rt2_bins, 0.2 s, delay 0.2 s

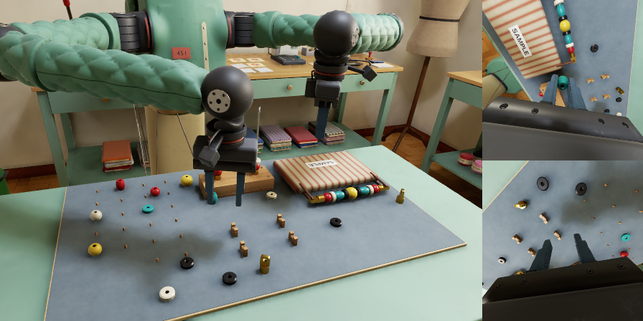R 898 -187 115, -1 0 -100, -48 -88 0, 44. L 831 76 190, 0 0 -100, 80 -61 0, 19. Camera 1409 -411 500, -79 39 -48, 43 90 4

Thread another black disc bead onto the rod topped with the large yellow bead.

0 153 120 116 128 128 128 154 105 103 145 128 128 120 215
